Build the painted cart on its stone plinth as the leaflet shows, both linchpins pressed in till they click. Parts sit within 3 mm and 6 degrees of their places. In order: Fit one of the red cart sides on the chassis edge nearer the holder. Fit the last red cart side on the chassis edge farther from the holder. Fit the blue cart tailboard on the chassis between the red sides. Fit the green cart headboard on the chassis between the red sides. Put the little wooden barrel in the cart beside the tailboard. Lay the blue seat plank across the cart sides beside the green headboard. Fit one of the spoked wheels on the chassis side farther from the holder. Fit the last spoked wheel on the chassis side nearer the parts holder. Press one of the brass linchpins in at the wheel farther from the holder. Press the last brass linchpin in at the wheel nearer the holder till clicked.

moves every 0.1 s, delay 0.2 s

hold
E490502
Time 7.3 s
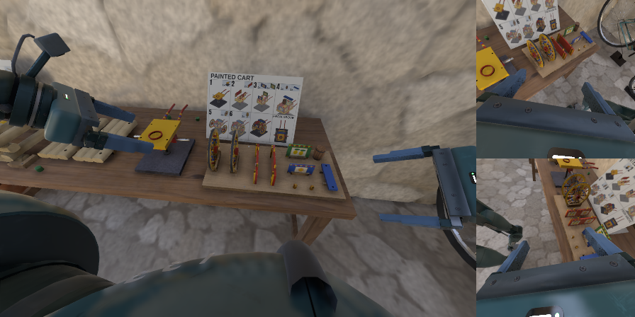C546 R569576301429559538520466592110e615591224 L451557323558568545560502420110e380576267 E516545

E468505
E445509
E436510
E449508
hold
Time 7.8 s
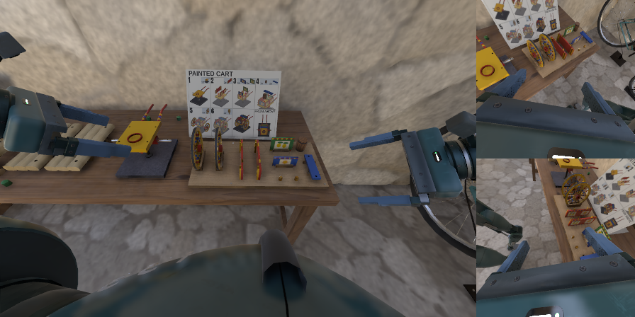C547 R558575311424559527507466594110e615591240 L439556315551568553571502429110e376575250 E508547

hold
hold
hold
hold
hold
hold
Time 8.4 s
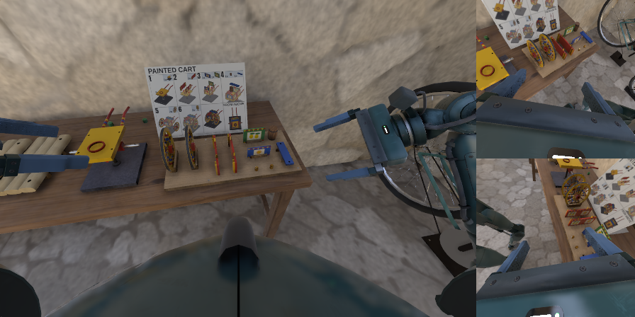C548 R546575318421559516494466594110e612590256 L427556306543568560580502440110e374575233 E500548

B505503502
B516509505
B529517510
B540524513
B546528515
B547528516
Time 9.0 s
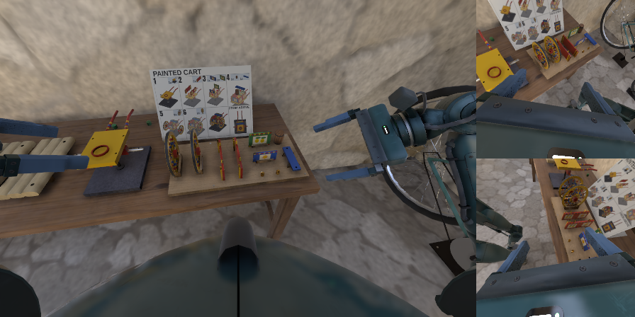C548 R546575318421559516494466594110e613590254 L427556306543568560580503440110e375575232 E500548

B543525515
B534520511
B520512507
B507504503
hold
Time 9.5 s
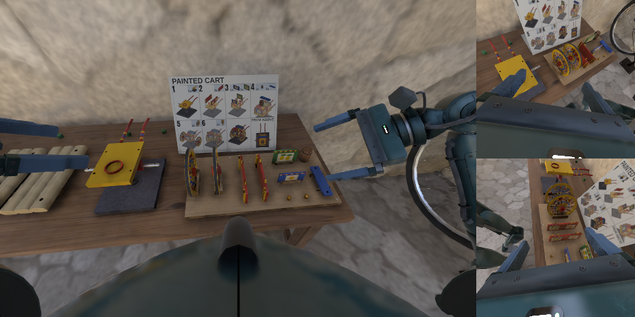C549 R546575318421559516494466594110e613590254 L427556306543568559580502440110e375575231 E500548

hold
hold
hold
hold
R509495497498504501500 L507500511499497500460
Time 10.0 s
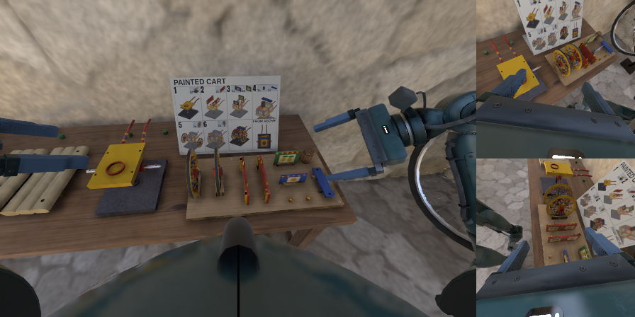C548 R546575318421559516494466594110e612590256 L427556306543568560580502440110e374575233 E500548

R517490495497507501500 L513501520499495500460
R513492496498506500500 L510501515500496500460e494486511
R505497499499502500500 L504500505500499500460e503507514
R500500500 L500500501500500500460e508516516
L500500500500500500460e509518516
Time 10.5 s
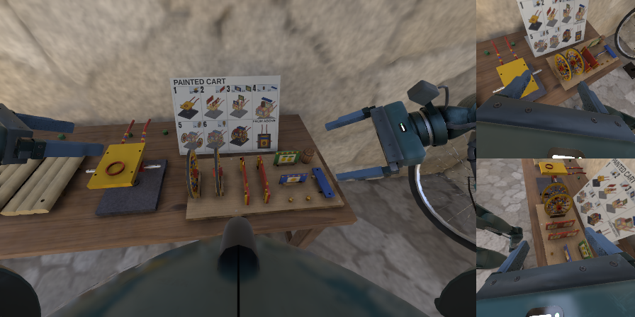C548 R551572317422559521501469595110e614589254 L431556311540568561583502444088e371568236 E500548

L500500500500500500460e511519517
L500500500500500500465e512518519
R502499500499501500460 L502500502e510513518
R512493497497506501460 L513502512499497500500e496490513
R524486493496511502460 L524503524499494500500e480457507
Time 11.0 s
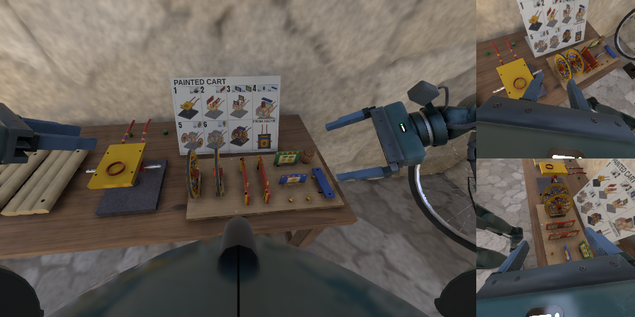C548 R551572317422559520501469595110e615589253 L431556312540568561583502444043e377578245 E500548

R527484492495512502460 L528505525499493500500e476441505
R524486493495510501460 L525506519499494500500
R521488494496509501460 L523507515499495499500
R520489494496509501460 L524506514500496499500
R525486493495511501460 L532509513499495500500
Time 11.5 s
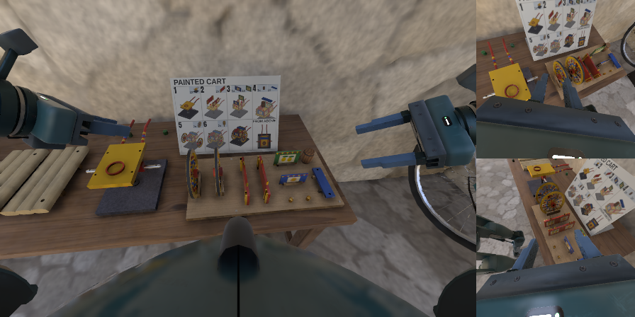C548 R563565313425559529519477595067e618586248 L443559322533570563588501452030e370560251 E500548

R533482491493514502500 L541513513499493500500
R538479489492517502500e512485483 L548516509499492500500
R538479488492517502500e513482481 L549519502499491501500
R538479488493516502500e511484485 L547522494499491501500e542503544
R537480490493516502500e510483486 L544526489498491500500e535491537
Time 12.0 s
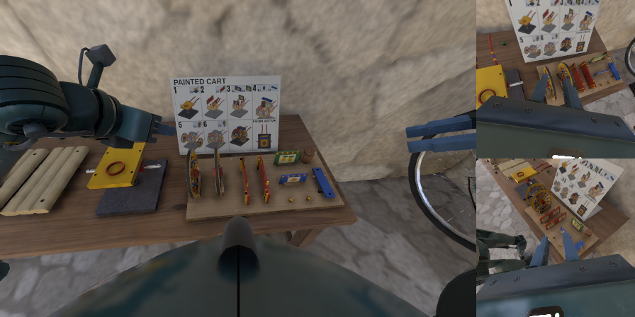C548 R579556309432561541544489589023e623582241 L463566328526571565593500463030e385568278 E500548

R530483491494513502500e509484488 L540529491498490500500e534487533
R522487493496510501500e507486490 L539532496498490500500e537488530
R513493497497506500500e504491493 L539533503498490500500e539488528
R505497499499502500500 L540533509497491500500e541484525
L540532512497491500500e543483522
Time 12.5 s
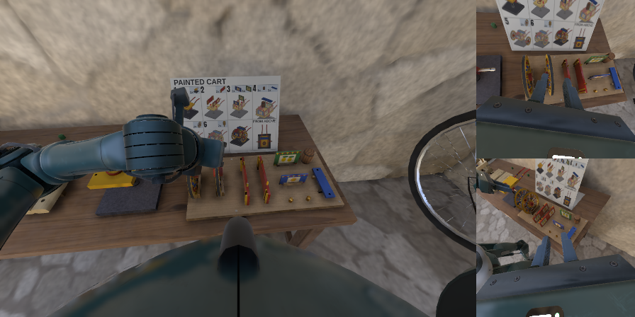C548 R595547304441564550564499577023e628574234 L486581325513573567598500481030e407565299 E500548

L540532512498491500500e544483519
L539533511498492500500e546482515
L539534511498492500500e547481512
L537534511498492499500e548489506
L536534511498492499500e545503500
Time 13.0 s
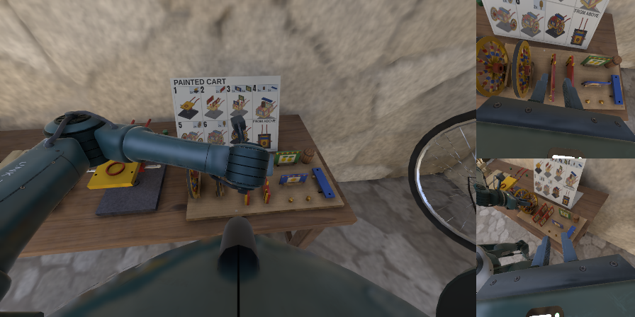C548 R596547304442564550565500576023e628572233 L508598331501575566600501498030e431556310 E500548

L529529508498494499500
L521524505498496499500
L511515502
L504506500499499500500
hold
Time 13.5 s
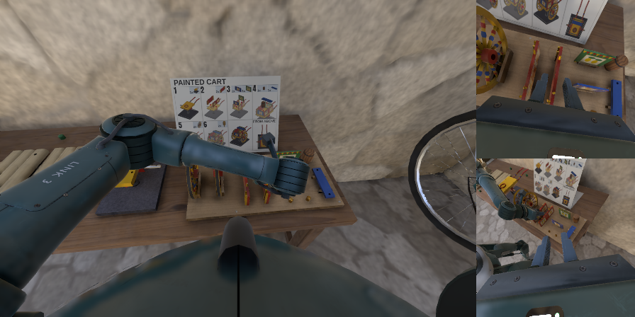C548 R596547304442564550565500576023e628573233 L523613335494576564600500510030e452557310 E500548

hold
L500511505
L500522511499500499500
L500527514
L499526514
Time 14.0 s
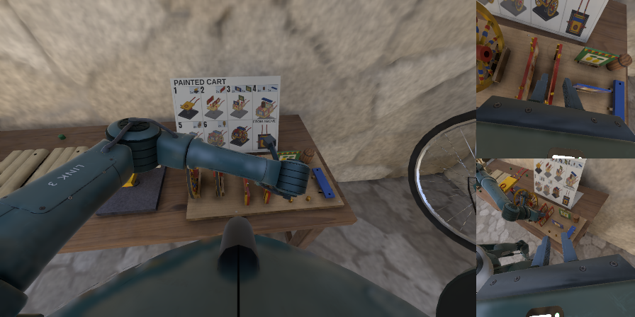C548 R596547304442564550565500576023e628573233 L523617337493577564599500510030e454559310 E500548

L499524512
L499520510
L500512506
L500503502
hold
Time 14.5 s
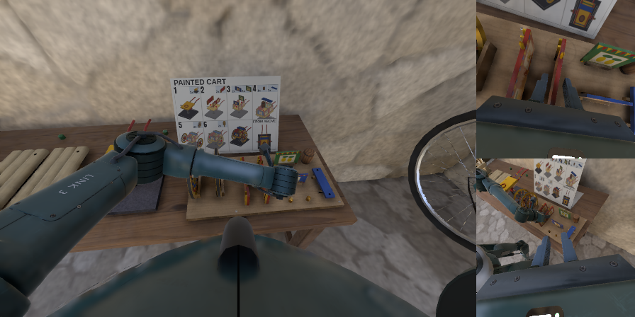C548 R596547304442564550565500576023e628573233 L523629343494577563599500510030e454565308 E500548

L500499500500500500470
hold
L500500500
hold
hold
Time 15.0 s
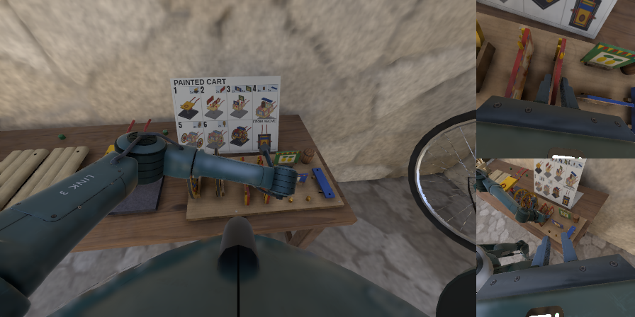C548 R596547304442564550565500576023e628573233 L523630344494577563599500510015e455565307 E500548

hold
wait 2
L500490500
L499478500
L497466500
L495459500
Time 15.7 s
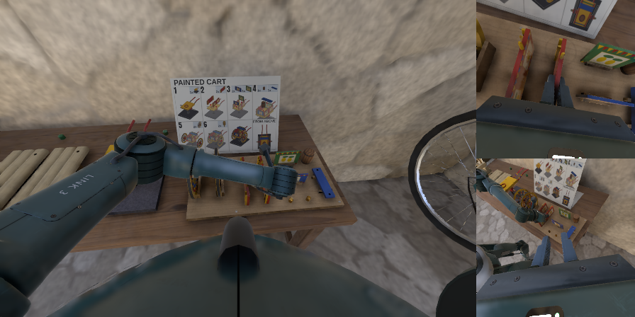C548 R596547304442564550565500576023e628573233 L523628343494577563599500510007e454565308 E500548

L490452500
L484450500
L477452500e475471506
L471455500
L464460500
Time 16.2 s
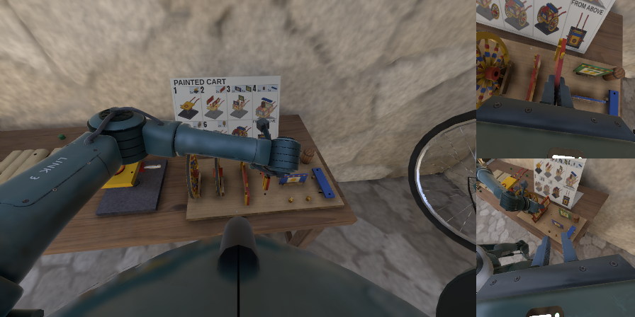C548 R596547304442564550565500576023e628573233 L519606343494577563600499510007e447553311 E500548

L459465500
L454472501
L452478501
L449483501
L447488500
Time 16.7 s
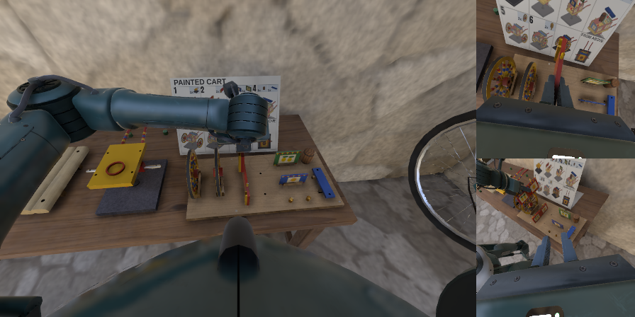C548 R596547304442564550565500576023e628573233 L499585344494577564600499510007e427542311 E500548

L447493500
L447497500e449495470
L447501501
L446504501
L446507502
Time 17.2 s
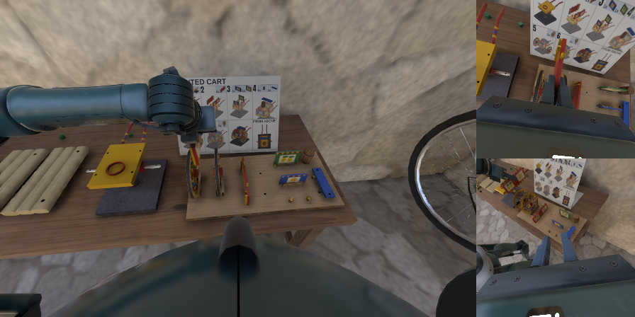C548 R596547304442564550565500576023e628573233 L470579344494577564600499510007e399539299 E500548

L447509503500500500500
L448512502
L449514501
L451516499
L455518498
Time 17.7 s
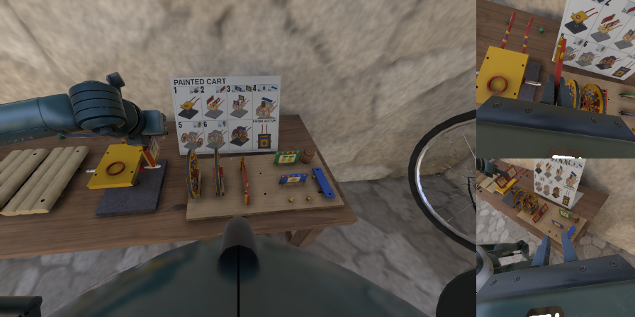C548 R596547304442564550565500576023e628572233 L441583345494577564600500510007e378541276 E500548

L466519498
L478516500
L490510500
hold
L500500500
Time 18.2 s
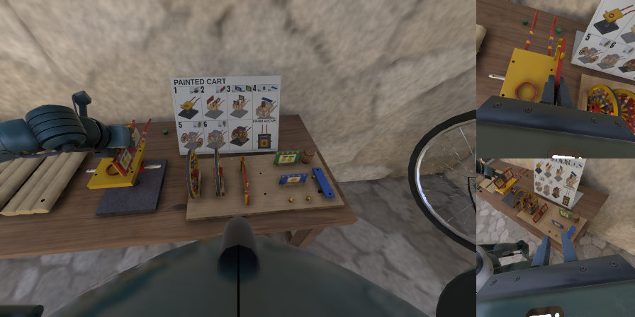C548 R596547304442564550565500576023e628572233 L421592344494577564600500510007e369543259 E500548

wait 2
L500502501
L499504502
L499505502
L499504502
L500504501
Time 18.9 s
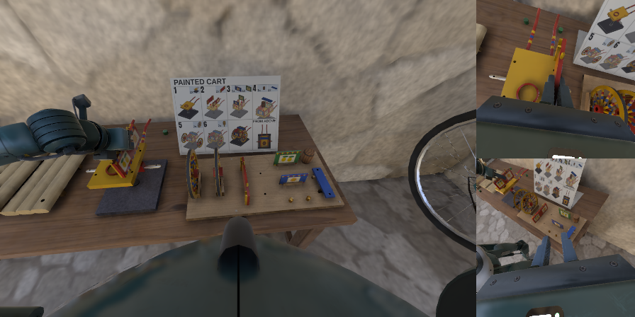C548 R596547304442564550565500576023e628572233 L420594345494577563600500510007e369543258 E500548

L500504500
L500504500
L500504500e500498501
L500504500e500497501
L500504500
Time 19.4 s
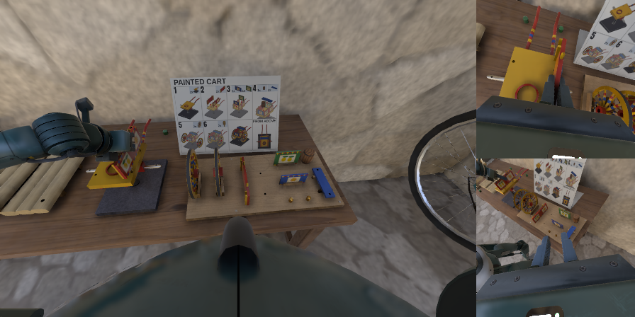C548 R596547304442564550565500576023e628572233 L420596345494577564600500510007e369544259 E500548

L501506500
L501506500
L500506500
L500505500
hold
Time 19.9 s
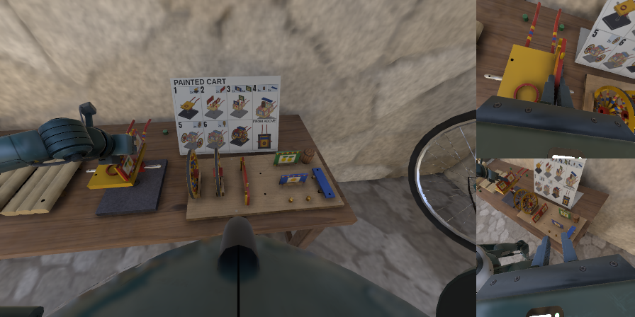C548 R596547304442564550565500576023e628573233 L420599345494577563600500510007e370544259 E500548

hold
L500500500
hold
hold
hold
L500500500500500500511
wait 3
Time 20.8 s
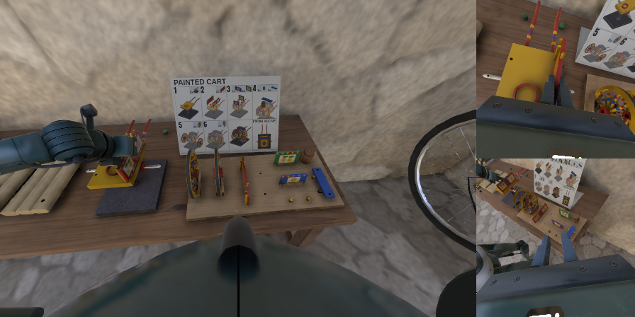C548 R596547304442564550565500576023e628573233 L419600345494577564600500510011e370544259 E500548

hold
hold
L500491500
L501479500500501500500
L503467500500503500500
L507459500498506502500
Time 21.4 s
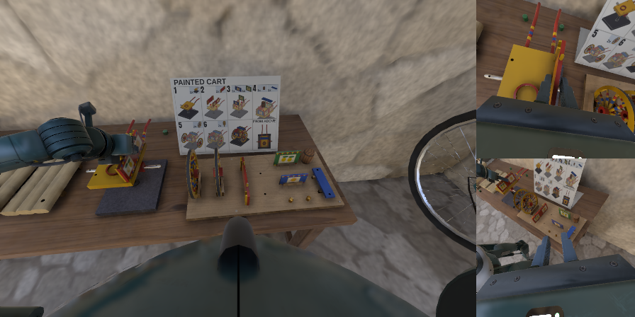C548 R596547304442564550565500576023e628573233 L419597345494577564600500510018e370544259 E500548

L515458499495513504500
L524463498493521506512
L528473497491526507500
L530483496490528508500
L530491496490529508500e511491524
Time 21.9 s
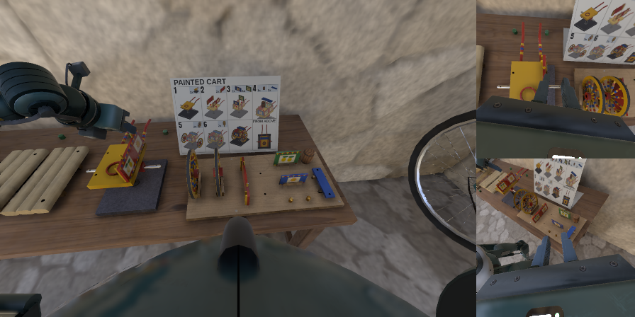C548 R596547304442564550565500576023e628573233 L427577345503582558599506485028e370539261 E500548

L530495496491529508500e513490525
L530498496491528508500
L529500496490528508500
L529501496490529508500
L529503495491529508500
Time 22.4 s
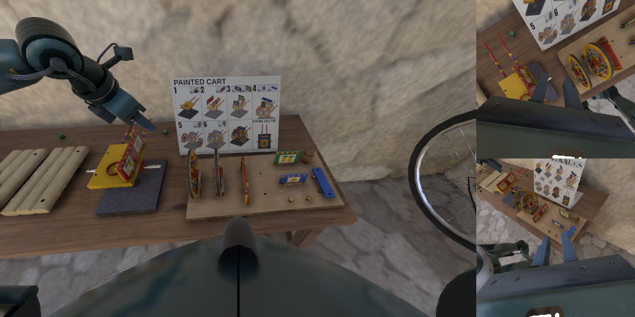C548 R596547304442564550565500576023e628573233 L444573342516592536576512436030e377534274 E500548

L528504495491529508500
L527506496491529508500
L527507496491529508500
L528507496493529507500e529496525
L529508497496530506500e527496521
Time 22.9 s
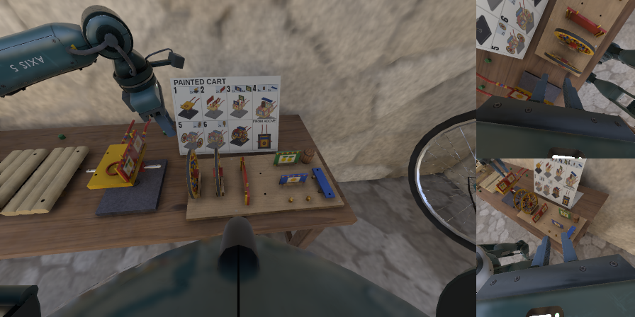C548 R596547304442564550565500576023e628572233 L459575340514598510530506405030e389532290 E500548

L529509498498530504500
L529510498500531503500
L529511499501531502500
L529512499501531501500
L529513499501531501500
